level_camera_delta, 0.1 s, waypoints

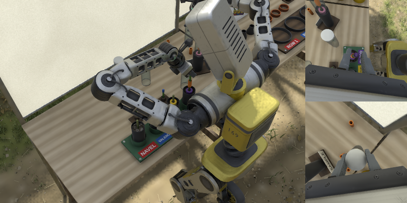R 166 1127 1413, -29 96 0, -1 0 100, 46. L 136 1022 974, 49 83 28, 51 -1 -86, 26. Base. Camera 1261, -2 78 62, 100 3 0

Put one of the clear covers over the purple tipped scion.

R498482496500500500498 L500498500501500500499 B500500500
